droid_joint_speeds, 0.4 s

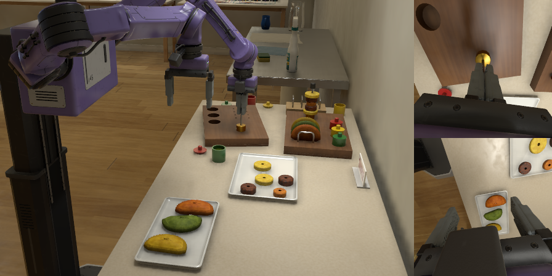R joints 127 45 66 112 -33 -101 2, 445 -153 263, 0 0 -100, 100 0 0, 94. L joints 131 16 15 92 -17 -54 -63, 546 242 108, 0 0 -100, 99 -15 0, 6. Torso joints 810. Base. Camera 692 -1301 649, -16 91 -39, 98 17 1

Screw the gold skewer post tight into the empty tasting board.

[0.00, 0.00, 0.00, 0.00, 0.00, 0.00, 0.00, 0.00, -0.16, 0.36, 0.40, 0.00, -0.51, -0.28, -1.63, 1.00, 0.000, 0.000, 0.000, 0.000]
